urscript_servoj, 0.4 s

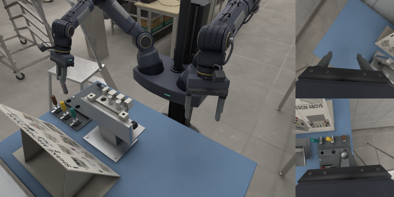R joints 32 28 42 87 -46 59 20, 564 -291 161, 35 0 -94, 0 -100 0, 21. L joints -12 10 -18 83 -26 68 28, 496 366 267, 29 17 -94, 50 -86 0, 80. Torso joints 499. Base. Camera 942 491 710, -60 -45 -66, -60 80 0
servoj([0.5614, 0.4877, 0.7391, 1.5157, -0.8111, 1.0265, 0.3571]) # right
rq_move(205) # right
servoj([-0.2100, 0.1769, -0.3119, 1.4461, -0.4555, 1.1849, 0.4857]) # left
rq_move(70) # left
set_torso([0.499])
set_base([0.000, 0.000, 0.0000])

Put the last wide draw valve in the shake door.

servoj([0.4437, 0.4547, 0.7997, 1.3762, -0.7850, 1.2362, 0.3902]) # right
rq_move(255) # right
servoj([-0.2097, 0.1777, -0.3119, 1.4447, -0.4548, 1.1855, 0.4850]) # left
set_base([0.000, 0.000, -0.0004])
